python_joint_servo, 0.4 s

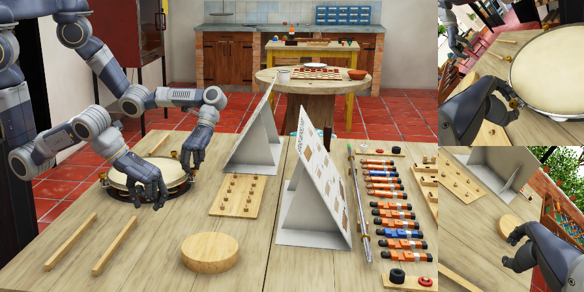R joints -23 12 44 107 9 -83 -27, 471 -261 132, 0 0 -100, 99 10 0, 31, tips 15 24 125, 23 70 125, 6 70 125, -10 40 66, -21 39 60. L joints 20 39 -34 58 57 -100 -99, 486 131 70, 0 0 -100, 36 93 0, 25, tips 15 -27 124, 24 -66 125, 6 -67 125, -10 -42 60, -22 -40 54. Torso joints 710. Base. Camera 858 -1280 654, -19 93 -33, 98 19 -1
right.servo_j([-0.410, 0.208, 0.772, 1.869, 0.150, -1.442, -0.470])
right.gripper.move(0.031)
right.move_thumb(0.015, 0.024, 0.125)
right.move_index(0.023, 0.070, 0.125)
right.move_middle(0.006, 0.070, 0.125)
right.move_ring(-0.010, 0.040, 0.066)
right.move_little(-0.021, 0.039, 0.060)
left.servo_j([0.348, 0.688, -0.591, 1.018, 0.996, -1.737, -1.724])
left.gripper.move(0.025)
left.move_thumb(0.015, -0.027, 0.124)
left.move_index(0.024, -0.066, 0.125)
left.move_middle(0.006, -0.067, 0.125)
left.move_ring(-0.010, -0.042, 0.060)
left.move_little(-0.022, -0.040, 0.054)
torso.move(0.710)
base.move(0.000, 0.000, 0.000)

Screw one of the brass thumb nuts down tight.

right.servo_j([-0.409, 0.209, 0.772, 1.867, 0.148, -1.440, -0.471])
right.move_thumb(0.016, 0.024, 0.125)
right.move_little(-0.021, 0.039, 0.059)
left.servo_j([0.438, 0.335, -0.480, 1.470, 0.691, -1.404, -0.982])
left.move_thumb(0.015, -0.026, 0.124)
left.move_index(0.024, -0.067, 0.125)
left.move_ring(-0.010, -0.040, 0.065)
left.move_little(-0.022, -0.040, 0.059)
